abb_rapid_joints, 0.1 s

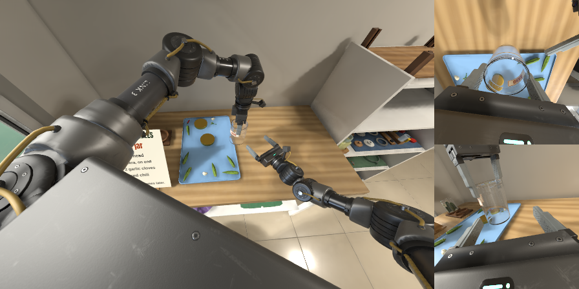R joints 55 20 -109 77 34 3 -115, 601 40 138, 53 85 -5, 85 -53 0, 108. L joints 95 10 -114 66 -71 14 -107, 624 153 187, 0 0 -100, -96 -28 0, 81. Torso joints 881. Base. Head 26 53. Camera 117 32 718, 54 26 -80, 43 -90 0
T_ROB_R: MoveAbsJ [54.9,20.4,-108.7,76.6,33.8,3.3,-115.1], vmax, fine, tool0;
T_ROB_R: g_MoveTo 108.1;
T_ROB_L: MoveAbsJ [95.1,10.2,-113.7,65.5,-71.1,14.0,-107.3], vmax, fine, tool0;
T_ROB_L: g_MoveTo 81.4;
Set_torso [880.8];
Set_base [0.0,0.0,0.0];
Set_head [25.7,53.5];

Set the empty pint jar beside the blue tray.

T_ROB_R: MoveAbsJ [54.9,20.4,-108.7,76.7,33.8,3.2,-115.2], vmax, fine, tool0;
T_ROB_L: MoveAbsJ [94.8,2.9,-114.9,59.2,-70.3,16.3,-111.6], vmax, fine, tool0;
T_ROB_L: g_MoveTo 69.8;
